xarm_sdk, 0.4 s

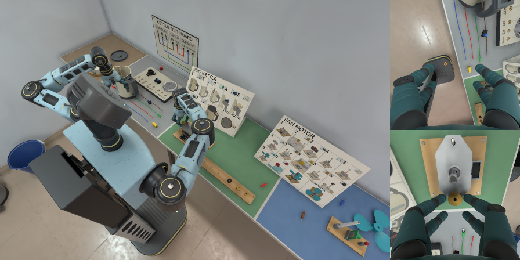R 471 110 90, 0 0 -100, -100 3 0, 29, tips 18 -23 131, 19 23 131, -19 22 131, -19 -22 131. L 291 402 270, 7 -6 -100, 96 -26 8, 72, tips 19 44 131, 19 -44 131, -19 -44 131, -19 44 131. Base. Camera -11 -386 1020, 43 35 -83, 66 -76 2
right.set_servo_cartesian([471.0, 110.5, 90.3, 180.0, 0.2, -91.8])
right.set_gripper_position(224)
right.move_thumb(18.4, -22.8, 130.8)
right.move_index(18.6, 22.8, 131.1)
right.move_middle(-18.6, 21.9, 130.8)
right.move_ring(-18.6, -22.0, 130.9)
left.set_servo_cartesian([291.3, 402.3, 269.7, 175.3, 2.1, 74.6])
left.set_gripper_position(547)
left.move_thumb(18.6, 44.2, 130.8)
left.move_index(18.6, -44.0, 131.4)
left.move_middle(-18.6, -43.9, 131.4)
left.move_ring(-18.6, 44.2, 131.4)
base.move(0.0, 0.0, 0.0)

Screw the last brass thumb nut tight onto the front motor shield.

right.set_servo_cartesian([470.7, 109.4, 128.2, 180.0, 0.2, -91.8])
right.set_gripper_position(249)
right.move_thumb(18.4, -24.6, 130.8)
right.move_index(18.6, 24.7, 131.2)
right.move_middle(-18.6, 25.0, 130.8)
right.move_ring(-18.6, -24.2, 130.9)
left.set_servo_cartesian([291.4, 402.4, 269.7, 175.3, 2.0, 74.6])
left.set_gripper_position(550)
left.move_thumb(18.6, 44.2, 130.7)
left.move_index(18.6, -44.9, 131.3)
left.move_middle(-18.6, -44.8, 131.3)
left.move_ring(-18.6, 45.0, 131.2)
base.move(0.0, -0.2, 0.0)
